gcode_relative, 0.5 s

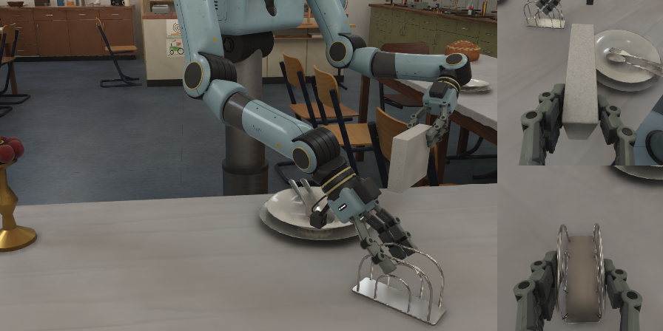R 649 -401 76, 73 -1 -68, -2 -100 -1, 49. L 521 4 168, -1 -82 -57, -100 1 1, 34. Camera 923 -1137 518, -59 73 -34, 78 62 0

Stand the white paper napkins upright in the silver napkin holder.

T1 G91 G1 X0.1 Y0.2 Z27.7 A0.0 B0.0 C0.0 S41.4
T2 G91 G1 X-0.1 Y5.4 Z4.1 A0.0 B0.0 C0.0 S32.0
